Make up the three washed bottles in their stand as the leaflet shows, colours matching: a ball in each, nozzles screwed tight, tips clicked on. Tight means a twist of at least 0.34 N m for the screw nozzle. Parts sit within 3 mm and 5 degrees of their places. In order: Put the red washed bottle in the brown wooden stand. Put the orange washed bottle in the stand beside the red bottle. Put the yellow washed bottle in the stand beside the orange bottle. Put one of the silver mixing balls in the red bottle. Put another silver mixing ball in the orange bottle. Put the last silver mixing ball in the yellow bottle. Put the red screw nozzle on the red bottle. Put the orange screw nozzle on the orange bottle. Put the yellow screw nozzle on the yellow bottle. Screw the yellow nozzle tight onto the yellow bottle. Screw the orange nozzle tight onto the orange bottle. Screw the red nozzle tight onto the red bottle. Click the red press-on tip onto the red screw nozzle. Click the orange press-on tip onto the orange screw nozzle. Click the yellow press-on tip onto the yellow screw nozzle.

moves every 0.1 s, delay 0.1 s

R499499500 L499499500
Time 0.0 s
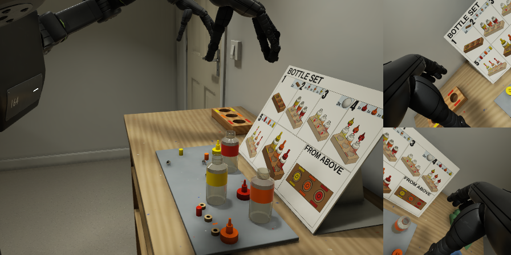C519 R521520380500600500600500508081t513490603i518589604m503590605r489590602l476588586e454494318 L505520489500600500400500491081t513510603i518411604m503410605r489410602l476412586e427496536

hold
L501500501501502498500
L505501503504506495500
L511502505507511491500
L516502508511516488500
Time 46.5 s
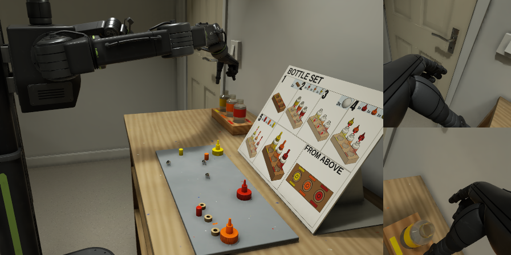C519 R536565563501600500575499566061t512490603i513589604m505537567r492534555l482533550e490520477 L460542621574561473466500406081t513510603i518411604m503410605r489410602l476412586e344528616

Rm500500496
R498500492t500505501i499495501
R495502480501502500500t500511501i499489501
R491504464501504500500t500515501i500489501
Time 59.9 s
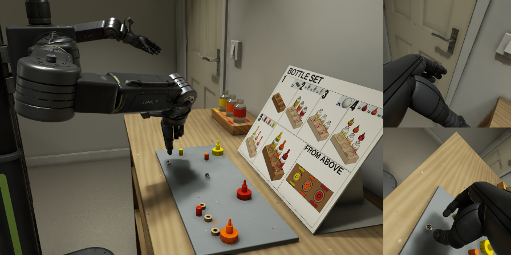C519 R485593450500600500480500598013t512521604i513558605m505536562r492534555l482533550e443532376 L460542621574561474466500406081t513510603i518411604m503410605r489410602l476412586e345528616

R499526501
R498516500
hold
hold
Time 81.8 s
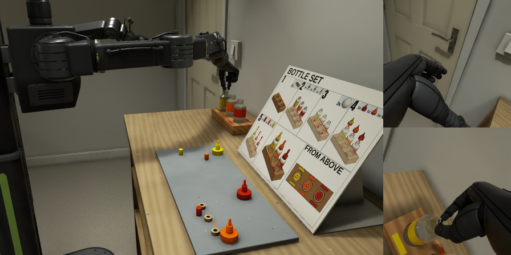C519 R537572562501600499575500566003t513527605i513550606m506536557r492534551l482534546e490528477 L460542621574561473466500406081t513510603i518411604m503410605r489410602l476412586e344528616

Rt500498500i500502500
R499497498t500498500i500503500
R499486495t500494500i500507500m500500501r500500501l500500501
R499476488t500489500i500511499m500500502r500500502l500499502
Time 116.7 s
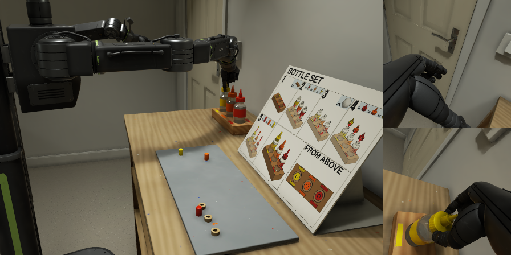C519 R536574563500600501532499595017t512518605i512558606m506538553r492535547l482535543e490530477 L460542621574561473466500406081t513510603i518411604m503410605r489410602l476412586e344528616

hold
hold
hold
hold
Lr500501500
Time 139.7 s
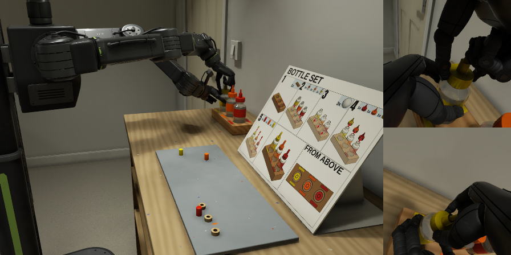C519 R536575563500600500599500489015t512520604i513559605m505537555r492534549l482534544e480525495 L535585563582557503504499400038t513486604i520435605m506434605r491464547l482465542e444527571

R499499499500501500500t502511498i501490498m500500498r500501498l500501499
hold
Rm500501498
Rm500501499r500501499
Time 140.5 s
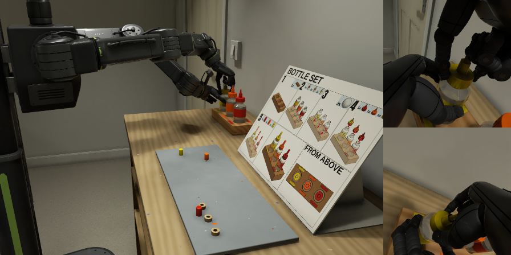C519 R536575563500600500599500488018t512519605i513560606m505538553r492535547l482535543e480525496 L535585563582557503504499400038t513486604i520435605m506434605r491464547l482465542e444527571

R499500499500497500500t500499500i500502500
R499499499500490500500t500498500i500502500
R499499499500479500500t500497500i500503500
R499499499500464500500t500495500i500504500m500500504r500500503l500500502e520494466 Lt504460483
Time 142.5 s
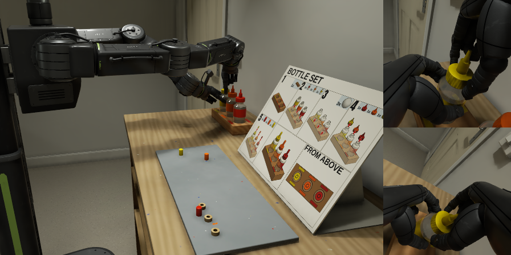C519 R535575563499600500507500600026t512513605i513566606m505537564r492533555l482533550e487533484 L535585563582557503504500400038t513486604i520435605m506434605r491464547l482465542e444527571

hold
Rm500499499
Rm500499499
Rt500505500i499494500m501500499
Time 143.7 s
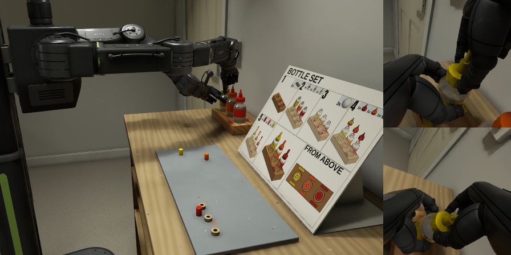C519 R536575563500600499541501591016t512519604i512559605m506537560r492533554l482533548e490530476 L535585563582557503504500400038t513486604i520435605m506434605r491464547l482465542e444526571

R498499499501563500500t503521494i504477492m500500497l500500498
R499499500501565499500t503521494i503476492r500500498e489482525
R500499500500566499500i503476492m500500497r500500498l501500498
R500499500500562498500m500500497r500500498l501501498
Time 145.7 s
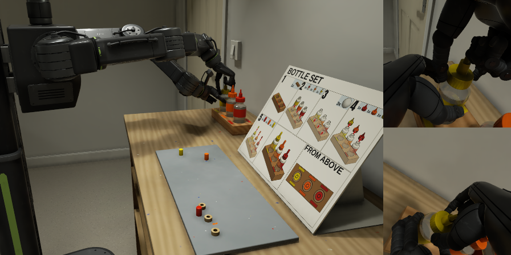C519 R535575563500600499597500524026t513513604i512565605m506537556r492533550l482534546e485524487 L535585563582557503504499400038t513486604i520435605m506434605r491464547l482465542e444527571

R498499499501439500500t500499500m500500505r500501504
R499499499501436500500m500500505r500501503l500500501
R499499499501435500500r500501503l500500501
R500499499501437500500t500501500m499500503l500500501
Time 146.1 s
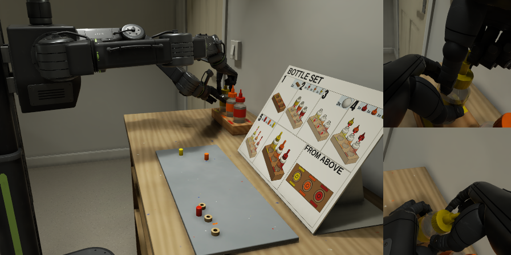C519 R535575562500600498557502582027t513512604i512566605m506536561r492534554l481534547e491528476 L535585563582557503505500400038t514486604i520435605m506434605r491464547l482465542e444527571

R500500500502443500500m499500503l500500501
R499500500502452500500i501499500r500500501l501500501
R498501500502467500500l501499502
R497500500l500500501
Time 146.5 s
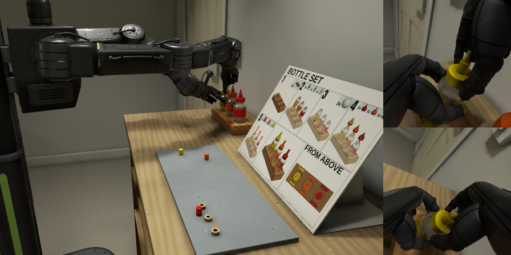C519 R535575563499600500510500600025t513513604i513566605m505536564r492534555l482533549e488533482 L535585563582557503504500400038t514486604i520435605m506434605r491464547l482465542e444527571

Rl500500501
hold
Rm501501500
hold
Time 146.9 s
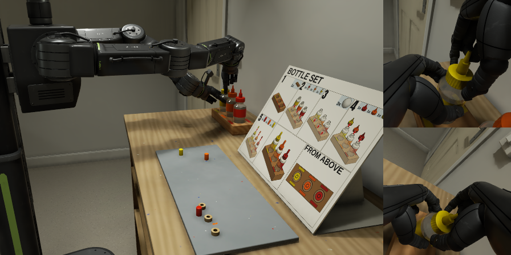C519 R535575563499600500507500600025t513513604i513566605m505536564r492534555l482533550e487533484 L535585563582557503504500400038t513486604i520435605m506434605r491464547l482465542e444527571

hold
hold
Rm500500499
hold
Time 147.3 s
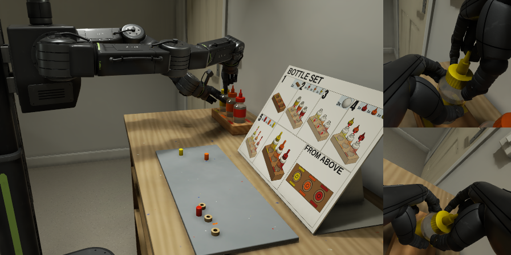C519 R535575563499600500507500600026t513513604i513565605m506537563r492534555l482533550e487533484 L535585563582557503504500400038t513486604i520435605m506434605r491464547l482465542e444527571

Rt500503500i500498500
Rt500505500i500496500
Ri500496500
R498500499500501499500t500504500i500496500
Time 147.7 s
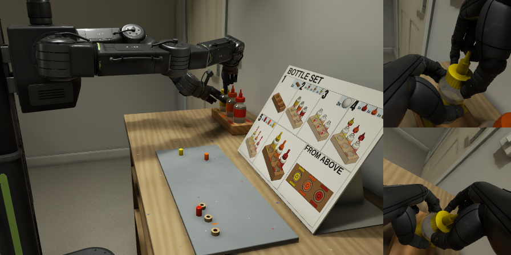C519 R535575563500600500507500600020t513517604i513562605m506537563r492534555l482533550e487533484 L535585563582557503504500400038t513486604i520435605m506434605r491464547l482465542e444526571

R498500499500503499500t500504500i500496500
R499500499500515500500t500504500i500502500
R499499499500528500500t500503499i500498500e510494479
R499499499500544500500t501511497i501489498m500500498r500500498l500500499
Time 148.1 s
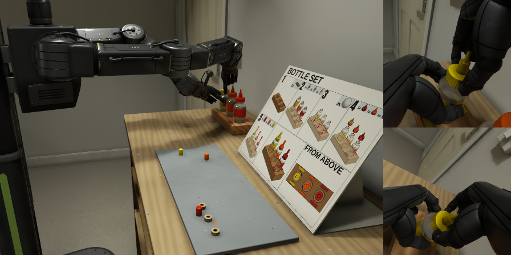C519 R536575563500600500521500598018t512519605i513562605m506537562r492534555l482533550e489533479 L535585563582557503504500400038t513486604i520435605m506434605r491464547l482465542e444527571

R498500499500555500500t502519495i502480495m500500497l500500498
R497500500501561500500t503521494i502478494r500500497l501500498
R498500500501564500500t504521493i503478493m500500497l501501498
R499500500501565499500i503478493r500500498l501501498e486486532
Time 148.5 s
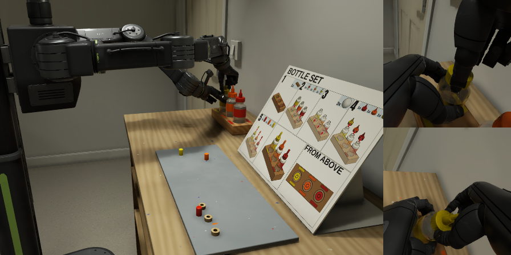C519 R535575562499600499581501558015t512521604i514560605m506537559r492534552l482534547e490527477 L535585563582557503504500400038t513486604i520435605m506434605r491464547l482465542e444527571

R500499500500565499500m500500497r500500498l500500498
R500499500500559499500t504520494m500500497r500500498l500500498
R499499500500550499500
R498499500500533499500t504522493m500500498r500500498l500500498
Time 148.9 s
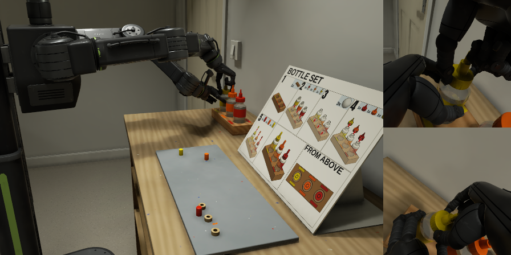C519 R536575563499600501600501504016t512520604i514559605m506537556r492534550l482534545e483525490 L535585563582557503504499400038t514486604i520435605m506434605r491464547l482465542e444527571

R498499499499518499500
Rm500500498r500501498l500501498
Rt504516496i501486496m500500498
Rt504510498i500492498r500501499
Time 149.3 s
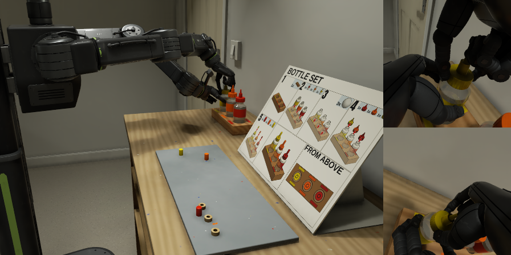C519 R536575563500600500599500488016t512520604i514559605m506537553r492535548l482535543e480526496 L535585563582557503504499400038t514486604i520435605m506434605r491464547l482465542e444527571

Rm500501499r499501499
R499500499500499500500t501505499i500495499
Rt499501500i501499500m500500501r500499500
R499500499500498500500t499500500i501500500r501499501
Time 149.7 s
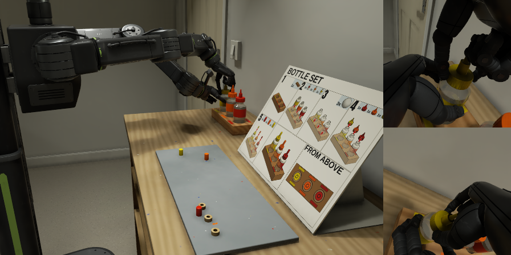C519 R536575563500600500599500489018t512518604i513560605m506538553r491535547l482535543e480526495 L535585563582557503504499400038t514486604i520435605m506434605r491464547l482465542e444527571

R499500499500498500500t500499500i501501500
R499499499500491500500t500499500i500502500
R499499499500479500500t500498500i500503500
R499499499500464500500t500494500i499505500m500499503r500500502l500498502e521496466
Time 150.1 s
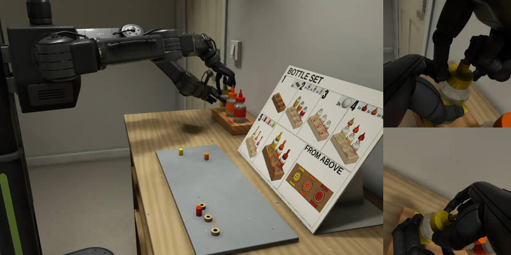C519 R536575563500600500600500503022t512516604i514563605m506538554r492535548l482535543e482526492 L535585563582557503504499400038t514486604i520435605m506434605r491464547l482465542e444527571

R499500499500450500500t500495500i499503500m500499506r500498503l500498504
R498499498501441500500t500497500i499501500m500499506r499499505
R498499499501437501500m500500502e517510464
R498498499501436500500m500500503l500500501
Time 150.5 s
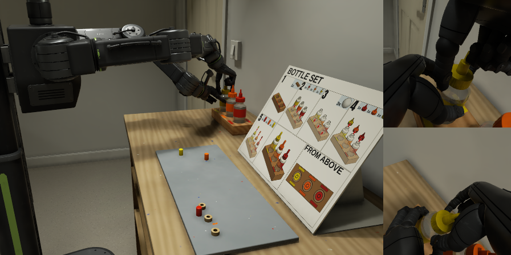C519 R535575562499600499583501556026t512512604i513565605m506536559r492533553l482533547e489526479 L535585563582557503504500400038t514486604i520435605m506434605r491464547l482465542e444527571

R499498500501435500500m500500503r500500502l500500501
R500498500502439500500t501501500l500500501
R500499500502446500500m499501503l501500501
R499500500502459500500m499501503r500501501l501500501
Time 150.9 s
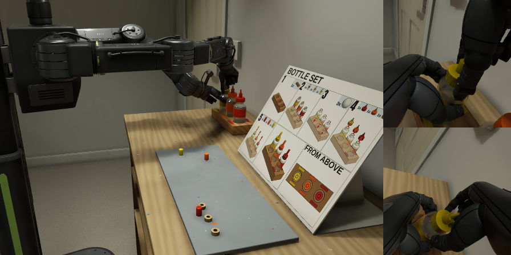C519 R536575562499600499528501596025t513513604i513565605m505536562r492533555l482533548e489532479 L535585563582557503505500400038t514486604i520435605m506434605r491464547l482465542e444527571

Rl500500501
R497501500501489499500l500500502
hold
R498500499m501500500
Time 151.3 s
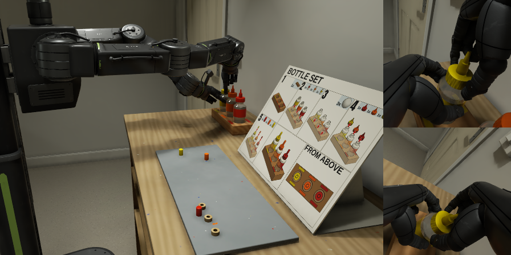C519 R535575563500600500507500600025t513513604i513565605m505537564r492534555l482533550e487533484 L535585563582557503504500400038t514486604i520435605m506434605r491464547l482465542e444527571

Rm501500499
Rt500503500i500497500
Rt500505500i500495500m500500499
R498500499500501500500
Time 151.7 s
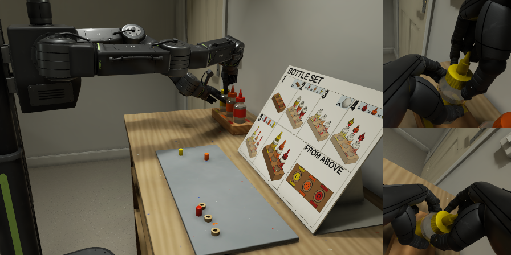C519 R535575563500600500507500600022t513515604i513563605m506537563r492534556l482533550e487533484 L535585563582557503504500400038t514486604i520435605m506434605r491464547l482465542e444527571

Rt500504500i500496500
R498499499500503500500t500504500i500496500
R498499499500514500500t500504500i500501500
R499499499500528500500t500504499i500496499e510494478
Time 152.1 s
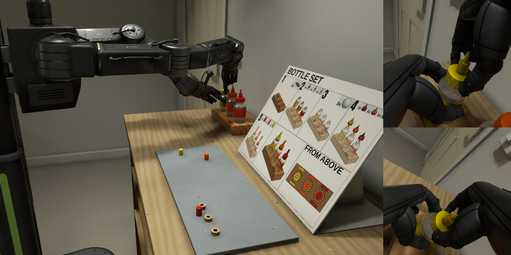C519 R535575563500600500512500599018t513518605i513561605m505537563r492534556l482533550e488533482 L535585563582557503504500400038t514486604i520435605m506434605r491464547l482465542e444527571

R499500499500544500500t501512497i501487497m500500498r500500498l500500499
R498500499500555500500t503519494i503479494m500500497l501500498
R498500500501561500500t503521493i503478493r500500497
R498499500501564500500t503521494i503477493m500500497l501500498e492479516
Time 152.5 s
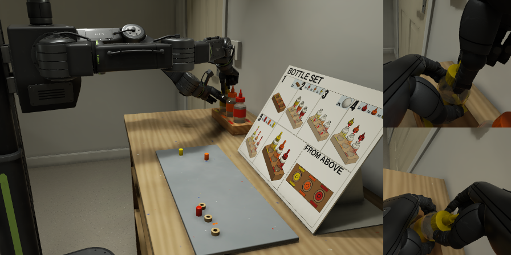C519 R535575562499600499562501578015t512521604i513560605m505537560r492534553l483533548e491528476 L535585563582557503504500400038t514486604i520435605m506434605r491464547l482465542e444526571

R499499500501565499500r500500498l500500498
R500499500500565499500m500500497r500500498l500500498
R500499500500559499500r500500498l500500498
R499499500500550499500
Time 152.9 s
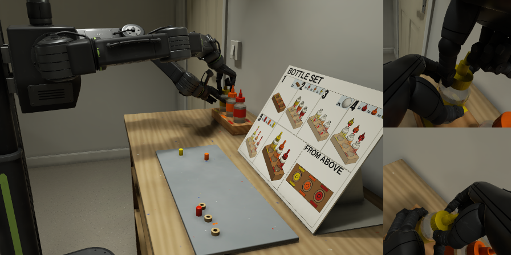C519 R536575563499600501599501510016t512520604i513559605m505537557r492534551l482533546e485524487 L535585563582557503504500400038t514486604i520435605m506434605r491464547l482465542e444527571

R498499499499533499500t503522493i502479493m500500497r500500498l500501498
R497499499499518499500
hold
R498499498t502516496i502486497m500500498r500501498l500501499
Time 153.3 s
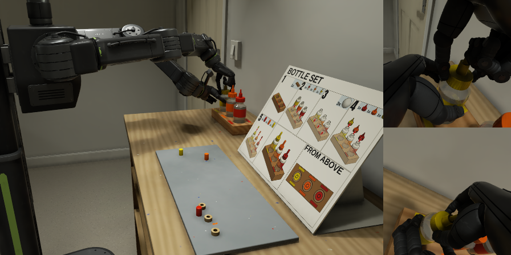C519 R536575563500600500599500489016t513520604i512559605m505537554r492534549l482534544e480526495 L535585563582557503504499400038t514486604i520435605m506434605r491464547l482465542e444527571

Rt501512497i502489498m500501498
Rt501511498i502490498l500501499
Rt501505499i501494499
R499500499500499500500t499500500i500499500m500499501r500499501l500499501
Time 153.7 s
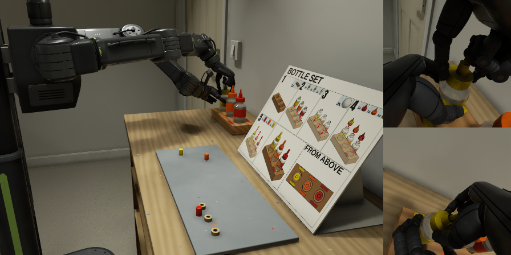C519 R536575563500600500599500488017t513519605i513560605m505538553r492535548l482535543e480526495 L535585563582557503504500400038t514486604i520435605m506434605r491464547l482465542e444527571

R499500499500498501500t500499500i499500500l500499501
R499500499500497501500t500499500i500501500
R499499499500490500500t500498500i500502500
R499499499500479500500t500498500i500502500
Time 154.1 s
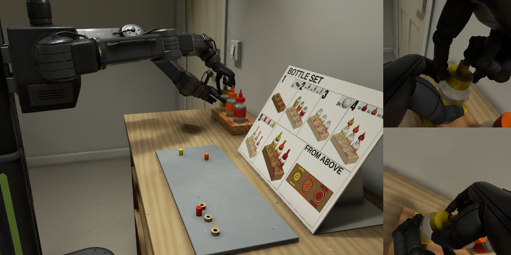C519 R536575563500600500600500492019t513517605i512562606m505537554r492534549l482534544e481525494 L535585563582557503504500400038t514486604i520435605m506434605r491464547l482465542e444527571

R499499499500464500500t500495500i500505500m500500504r500500503l500500501
R499499499500451500500t499496500i500503500m500500505l500500503
R498499499501442500500m500499506r500499503l500499502
R498499499501437500500m500500502r500500502l501498503
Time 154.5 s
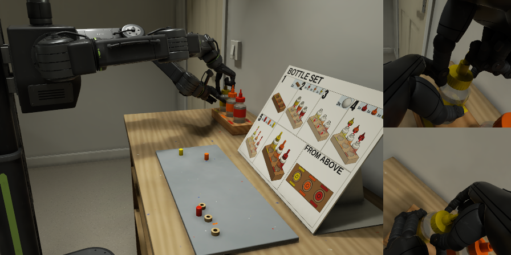C519 R535575563500600499592501540025t513513605i512565606m505536558r492533552l482534546e488525482 L535585563582557503504500400038t514486604i520435605m506434605r491464547l482465542e444527571

R498499499501436500500m500500503r500500502l501499503
R499499499501435500500m500500503r500500502l501499502
R500499500502439500500m500500504l500500501
R500499500502446500500m500501504r500500502l500500501
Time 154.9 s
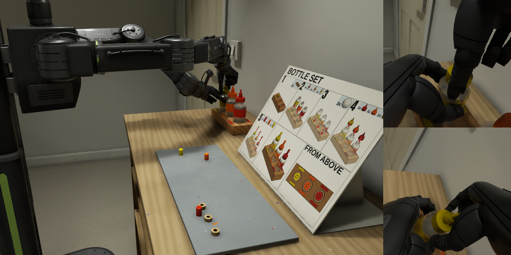C519 R535575562499600498542502591025t513513605i512565606m505536561r492533554l482532549e490531477 L535585563582557503505500400038t514486604i520435605m506434605r491464547l482465542e444527571

R499500500502459500500
hold
R497501500501489499500
R498500499
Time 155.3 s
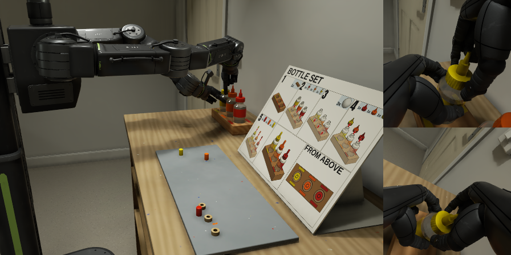C519 R535575563500600500507500600026t513513605i512565606m505537564r492533555l482532549e487533483 L535585563582557503504500400038t514486604i520435605m506434605r491464547l482465542e444527571

Rm499500499
hold
Rt500503500i500496500m500500499
Rt500505500i500494500
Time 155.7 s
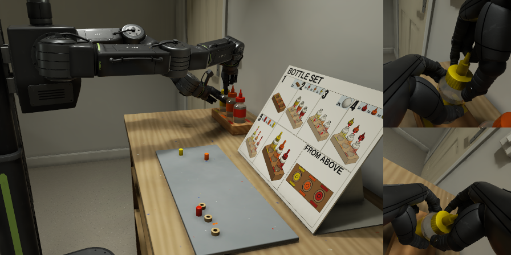C519 R536575563500600500507500600025t513513605i512565606m505537563r492533555l482532549e487534483 L535585563582557503504500400038t514486604i520435605m506434605r491464547l482465542e444527571

R498499499500501500500t500505500i500494500
Rt500505500i500493500
R498499499500503500500t500505500i500498500
R498499499500514500500t500502500
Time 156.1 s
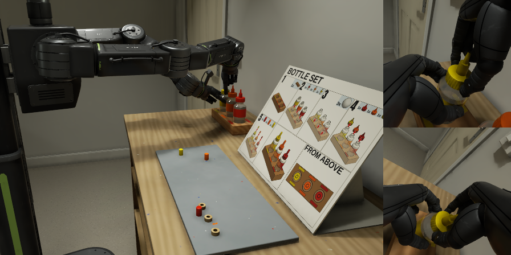C519 R535575563500600500509500600018t513518605i512561606m505537563r492533555l482532549e487534483 L535585563582557503504500400038t514486604i520435605m506434605r491464547l482465542e444527571

R498500499500528500500t501508498i502488497m500500499r500501499l500501500e510494477
R499500499500544500500t502516496i503479494m500500497r500500498l500501498
R498500499500555500500t503522493i504474491r500500497l501500498
R498500499501561500500m500500497l501500498
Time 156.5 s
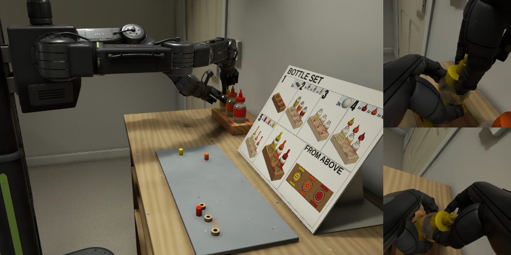C519 R536575563500600499548501588016t512520604i514559606m505537561r492534553l482533548e491530476 L535585563582557503504500400038t513486604i520435605m506434605r491464547l482465542e444526571

R498500500501564500500m500500497r500500498l501500498
R499500500501565499500t505520494r500500498l500500498
R500500500500565499500t507520494m500500497r500500498l500500498
R500499500499559499500e472498550
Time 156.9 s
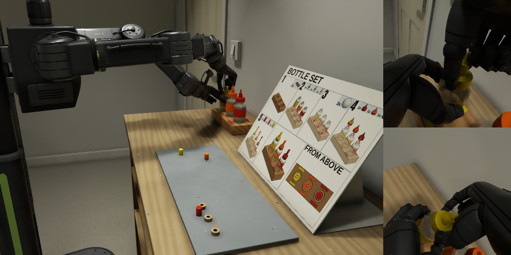C519 R536576562499600501594501534015t510520604i518558606m505537557r492533551l483533546e488526483 L535585563582557503504500400038t513486604i520435605m506434605r491464547l482465542e444527571

R499499500499550499500t508521493m500500497r500500498l500500498
R498499499499533499500
hold
Rt507523493m500501498r499501499l500501499
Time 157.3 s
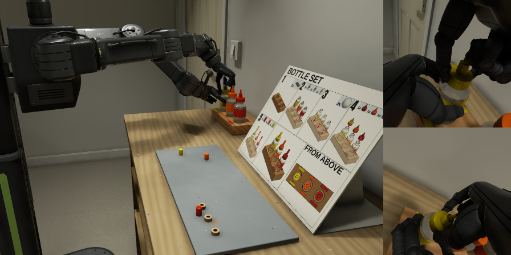C519 R536575563500600501599500490016t512519604i518558606m505537555r492533549l482533544e481526495 L535585563582557503504499400038t514486604i520435605m506434605r491464547l482465542e444527571

R498500499t507519494i498480493
Rt507513497i497487496r500501499
Rt504510498i497489497m500500499r500501499l500501499
Ri500490498l500501500
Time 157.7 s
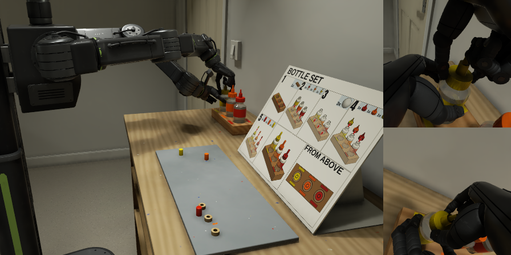C519 R536576563500600500599500488017t517519604i512558605m505538553r492535548l482534543e480526495 L535585563582557503504499400038t514486604i520435605m506434605r491464547l482465542e444526571

Rt500505499i501495499
R499499499500499500500t499500500i501500500m500500501r500499501l500499500
R499499499500498500500t499499500i501500500l500499500
R499499499500497500500t500498500i501501500
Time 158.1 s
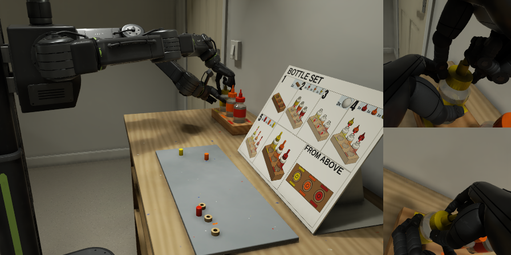C519 R536575563500600500599500490019t516517605i513560606m505538553r492534548l482534543e480526495 L535585563582557503504499400038t514486604i520435605m506434605r491464547l482465542e444527571

R499500499500490500500t500498500i501501500
R498500499500478500500t500497500i501502500
R498500499500462500500t498496500i500505500m500499503r500500503l500500502
R498499499500449500500m500500505l500499503e523499456
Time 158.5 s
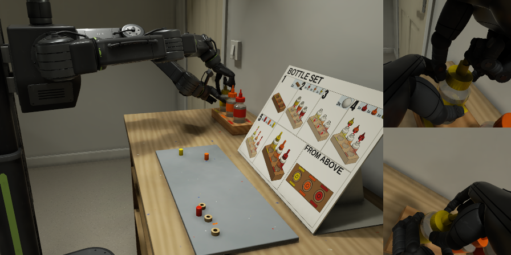C519 R535576563500600499598500518024t515514604i513564606m505537555r492534550l482534544e484526489 L535585563582557503504499400038t514486604i520435605m506434605r491464547l482465542e444527571

R498499499501441500500t497498500m500500505r500499503l501499505
R498498499501437500500m500500505r500501503
R498499499501436500500m500499504r500501503l500500503
R499498499501435500500m500499504r500501503
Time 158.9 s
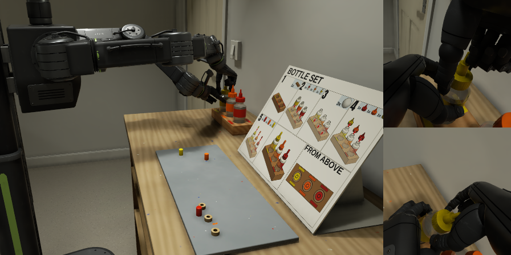C519 R535576562499600498563502578026t513513605i513566606m505537561r492534554l482533549e490528476 L535585563582557503505500400038t514486604i520435605m506434605r491464547l482465542e444527571

R499499500502440500500m500500503l500500501
R499499500502447500500m500500503
R498500500502461500500r500499501
Rm500501502l500500501
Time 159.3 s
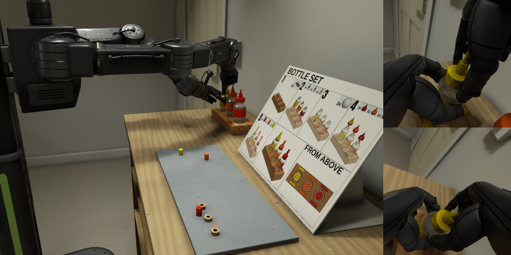C519 R535575562499600500516501599026t513512604i513566606m505536563r492534555l482533549e489533480 L535585563582557503505499400038t514486604i520435605m506434605r491464547l482465542e444526571

R497501500501490499500
hold
hold
hold
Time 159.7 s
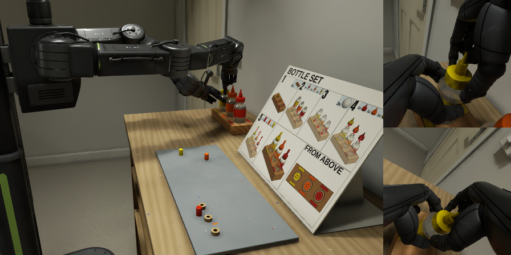C519 R535575563500600501507499600026t513512604i513566606m505536563r492533556l482533550e488534482 L535585563582557503505499400038t514486604i520435605m506434605r491464547l482465542e444526571

Rt500504500i500496500m500501500
Rt500505500i500494500
R498500500499501500500t500505500
Rt500504500i500499500
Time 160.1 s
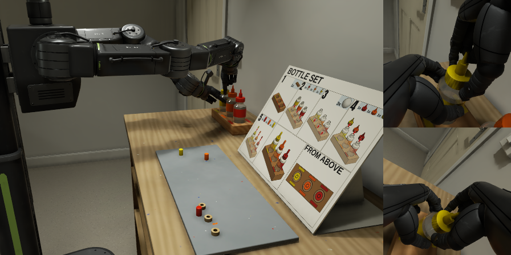C519 R535575563500600501507499600021t513517605i513563606m505537562r492533556l482533550e488534482 L535585563582557503505499400038t514486604i520435605m506434605r491464547l482465542e444526571

Rt500504500
R499500499499503499500t500504500
R499500499499512499500t500504500
R499500500499523499500t500505500e508494484
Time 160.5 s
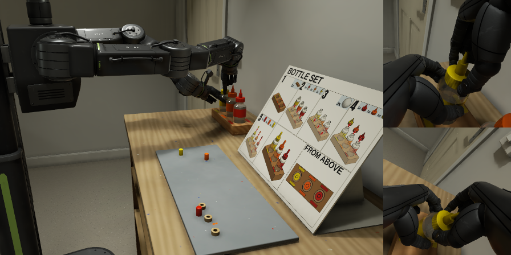C519 R535575563500600500511500599017t513520605i513563606m505537562r492533556l482533550e488534481 L535585563582557503505499400038t514486604i520435605m506434605r491464547l482465542e444526571

R498500501500535500500t500507498i500489498m499500500r500500499
R497500501500543500500t503523492i503473492m500500498r500500498l501500498
R497500502500548500500t506537482i506461482m500500497r500500497
R498500502500550500500t507540478i507460478
